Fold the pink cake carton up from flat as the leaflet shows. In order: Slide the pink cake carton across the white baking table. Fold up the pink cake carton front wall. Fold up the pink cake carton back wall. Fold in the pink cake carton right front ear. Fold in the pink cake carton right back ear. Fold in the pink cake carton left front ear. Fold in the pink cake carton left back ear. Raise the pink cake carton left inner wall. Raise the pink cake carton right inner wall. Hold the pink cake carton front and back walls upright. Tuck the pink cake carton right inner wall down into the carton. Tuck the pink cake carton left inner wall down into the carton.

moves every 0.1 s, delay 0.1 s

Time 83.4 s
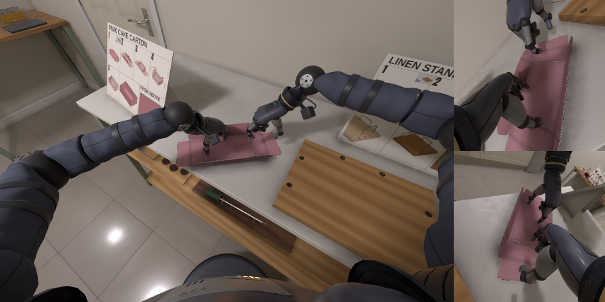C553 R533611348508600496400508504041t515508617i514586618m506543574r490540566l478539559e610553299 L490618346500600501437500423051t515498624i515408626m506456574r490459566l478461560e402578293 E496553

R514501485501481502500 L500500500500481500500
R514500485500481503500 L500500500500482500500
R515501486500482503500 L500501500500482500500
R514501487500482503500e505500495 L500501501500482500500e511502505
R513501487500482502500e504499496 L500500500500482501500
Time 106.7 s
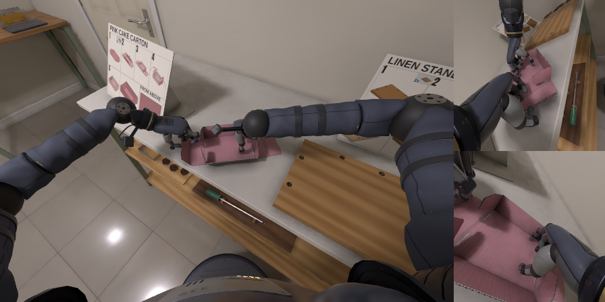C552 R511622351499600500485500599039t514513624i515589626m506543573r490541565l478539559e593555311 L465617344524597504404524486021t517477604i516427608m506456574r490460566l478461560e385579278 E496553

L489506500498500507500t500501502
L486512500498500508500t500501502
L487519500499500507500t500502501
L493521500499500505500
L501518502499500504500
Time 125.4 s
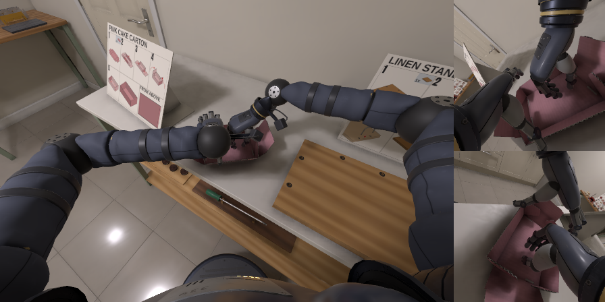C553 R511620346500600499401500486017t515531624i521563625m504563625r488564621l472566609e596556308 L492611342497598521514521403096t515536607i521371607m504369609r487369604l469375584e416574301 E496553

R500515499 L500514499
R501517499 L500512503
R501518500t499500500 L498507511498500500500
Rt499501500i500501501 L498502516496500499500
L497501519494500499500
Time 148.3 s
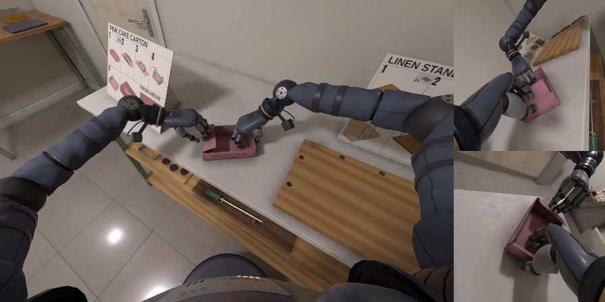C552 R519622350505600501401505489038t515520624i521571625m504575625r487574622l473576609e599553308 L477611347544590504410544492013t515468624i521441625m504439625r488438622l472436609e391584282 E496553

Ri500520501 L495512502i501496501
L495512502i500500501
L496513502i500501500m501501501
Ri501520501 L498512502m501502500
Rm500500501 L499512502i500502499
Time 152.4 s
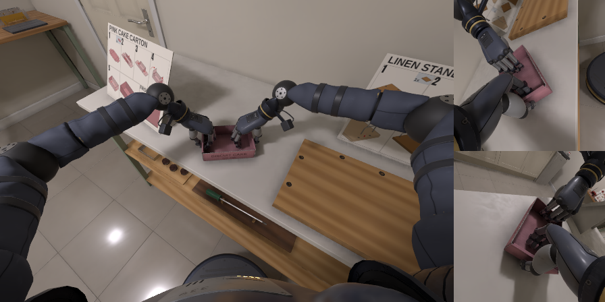C552 R518622350504600501401504490037t515521624i521574624m504572625r487569621l473571609e599554308 L478620347495600499401495490001t515459622i523444624m505443623r488443621l473444609e399572294 E496553

Rt500504500i500499501 L499517502499500500500
Rt501503500 L499519502t504472486i497514494m500505498r500503499
L498520502
hold
Ri501500501
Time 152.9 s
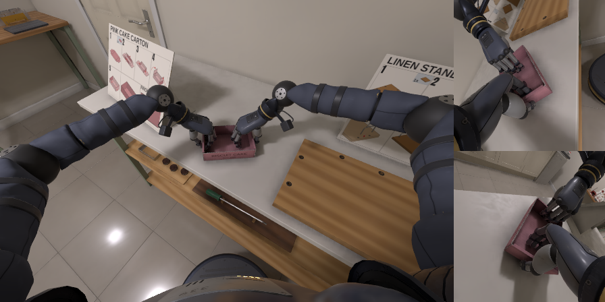C552 R518622351505600502401505490038t514520625i520573624m504572625r488569621l473571609e599554309 L479620348497600500401497490000t515460622i521445624m505444623r487443621l473444609e399573295 E496553

Rt501503500i501501501
hold
L498516502498500500500t502486494i500507497m500503499r500502500l500501500
Rt501502500 L498509502499500498500t499500500i500501500m500501500r500501500l500500501
Rm500501501 L498505502t500502500i500499500m500499500r500499500l500498500
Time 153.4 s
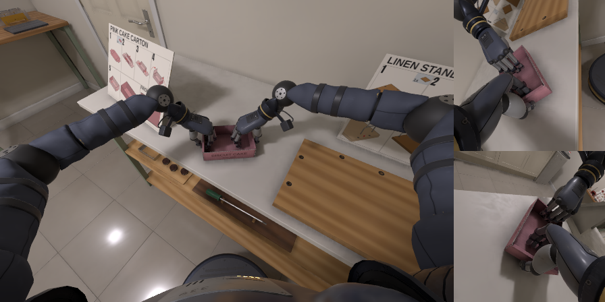C552 R518622351505600502401505490039t514519625i521574624m504572625r488569621l473571609e599554309 L479620347498600500400498491001t515460622i520444624m505444623r487443621l472444609e399573295 E496553

L499502503499499499500t500502500i500497500m500497500r500497500
Rt500502499 L500499503t500503500i500496500m500496500r500496500l500496499
L500497502t500510501i500491501m500491501r500490500l499490500
R504515500 L501492502t500515502i500487501m500487502r500487500l500485500
Rt500506499i500500501m500501500 L502485502t500513502l500487500
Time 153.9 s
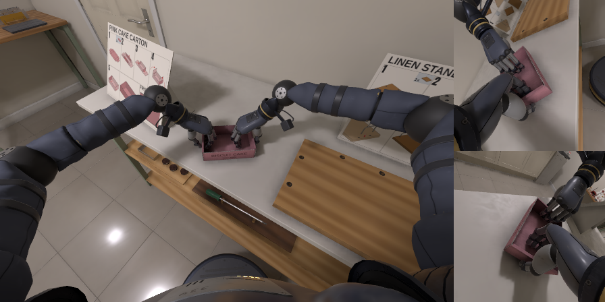C552 R518622350504600501401505490039t515519624i521573624m504572625r488569621l473571609e599553308 L478619347499600500401499490017t515468623i520436625m505436624r487435621l472435609e398573293 E496553

Rt501510499i500498501m500499500 L501480502500500498500t500508501i500494500m499494501r500494500l501492500
Rt501511498i500497500 L499479502500500494500r500497500
L494484502500500490500t500502500i500499500
Rt500509499 L487494501500501486500m500499500l500499500
Rt500507499i500498501 L484502500501500486500
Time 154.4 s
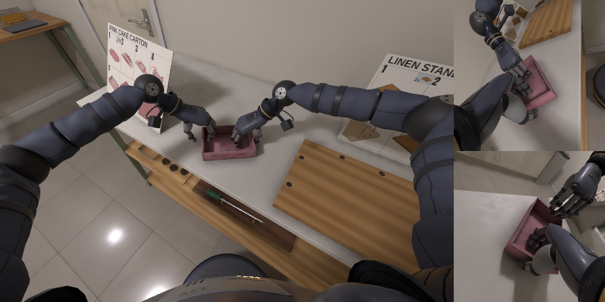C552 R518622350504600501401504490037t515520624i521574624m504571624r488569621l473571609e599554308 L477609346510599501401510490037t515479624i521428625m504427625r487426621l473425609e393573290 E496553

L485507501501500488500e486510483
Rt500506499m500501500 L490509501500500492500
Ri500499501 L496511502
Rt500505500 L499513502
L500515503
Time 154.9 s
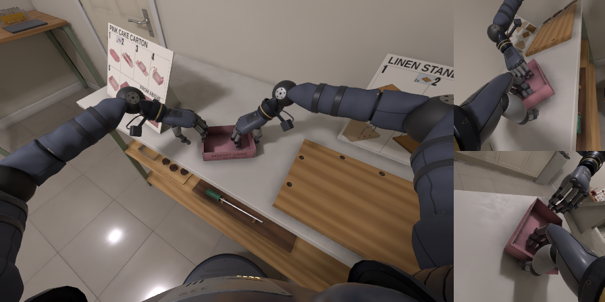C552 R518622350504600501401505490038t515520624i521573624m504572624r488569621l473571609e599554308 L472612346526597502404526491037t515479624i521427625m504427625r487426621l473424609e389577284 E496553

Rt500507499 L499517502
Rt501506499 Li501499500
Rt501504499i500499501 Lm499501503
Ri500500501m500500501
Li500500501m499501504
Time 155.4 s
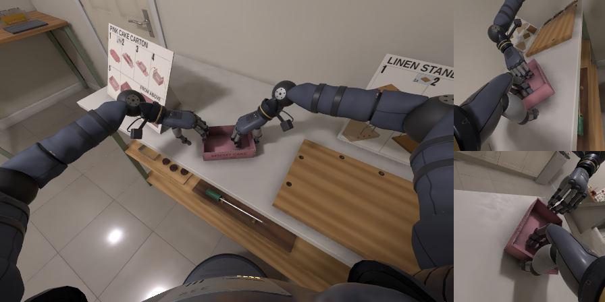C552 R518622350504600501401505490038t515520624i521573624m504572625r488569621l473571609e599554308 L473613347528596503404528491038t515479624i521427625m504426623r487426621l473424609e389578284 E496553

R504511501t501503500i500501501m500501501r500501500l500501500 L499512503t500510500i500489501m499490504r500491500l500492500
R504505502499501497500t500498500i500505501m500505501r500507500l500506501 L500506503498500504500i500486500m499488504r500490500
R503494502t500493500i500508501m500509500r500512500l500510500 L500499503498500506500m499486503
R503480502500500499500t500491500i500509500m500510500r500512500l500512500 L502488502499500506500i500498500l500496500
R502464499500500501500i500506500r500508500l500509499 L499474497499498506500i500502500m501500498
R502454497e506478496 L494461491499496507500i500503500m501504498l500499500e497489502
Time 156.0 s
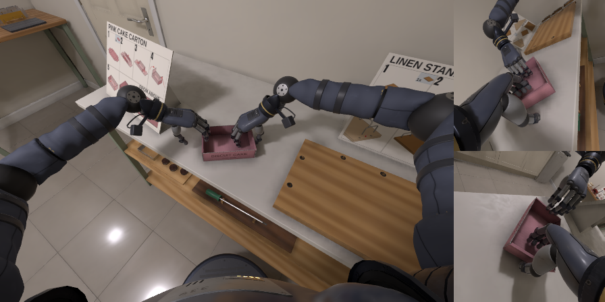C553 R519616349506600500401506490054t515513624i521582625m504582625r487581622l472583610e601550305 L472610345521598501403521490061t514489624i521414626m503412627r487416621l472414609e389573284 E496553

R508455496500502501500e511477492 L489456487499493509500e488469500
R520461494500505501500 L486461485498490511500e484459498
R531466492500508502500 L487468485497490511500
R536469489500510503500 L491477487497493509500
R533474489500509503500 L495486492499496506500
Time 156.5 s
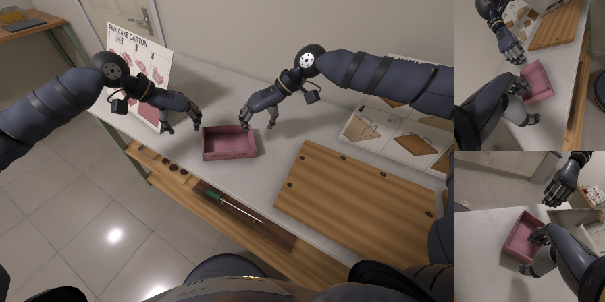C553 R529594347503600501400503500058t515511624i521584625m504583625r487584622l472586609e613541296 L466590339503600500403503476058t514490624i521416625m504416625r487416621l472414609e383559283 E496553

R525482492499506502500 L497495497500498503500
R514490496499504501500
hold
R501500500
hold
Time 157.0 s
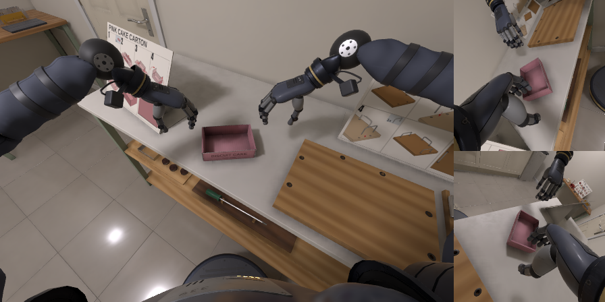C553 R538587344500600500400500509058t515511624i521584625m504583625r487584622l472586609e619540289 L464588337499600500404499473058t514490624i521416625m504416625r487416621l472414609e383558283 E496553

hold
R500500500
hold
L500499498
hold
hold
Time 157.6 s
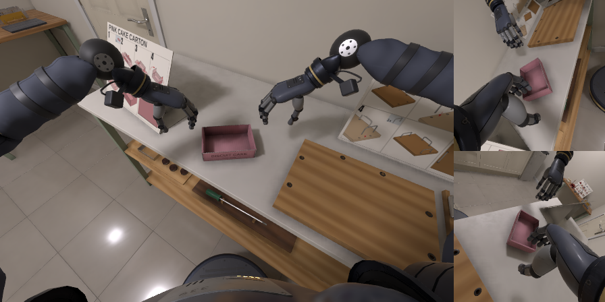C553 R538587344500600500400500508058t515511624i521584625m504583625r487584622l472586609e619540289 L464587337499600499404499473058t514490624i521416625m504416625r487416621l472414609e383558283 E496553

hold
hold
hold
hold
hold
